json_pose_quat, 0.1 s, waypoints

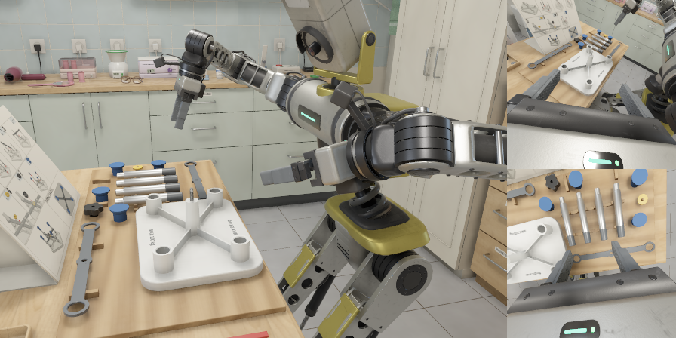R 364 -283 216, 32 0 -95, 0 -100 0, 71. L 257 286 277, 37 -83 -41, -91 -41 0, 110. Base. Camera 507 854 507, -28 -89 -35, -96 30 2
{"right": {"position": [0.364, -0.283, 0.216], "rotation": [0.001, -0.987, 0.001, -0.160], "gripper": 0.071}, "left": {"position": [0.257, 0.286, 0.277], "rotation": [0.297, 0.704, -0.456, 0.456], "gripper": 0.110}, "base": [0.000, 0.000, 0.000]}

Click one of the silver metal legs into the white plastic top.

{"right": {"position": [0.389, -0.265, 0.192], "rotation": [0.001, -0.992, 0.006, -0.123], "gripper": 0.037}}
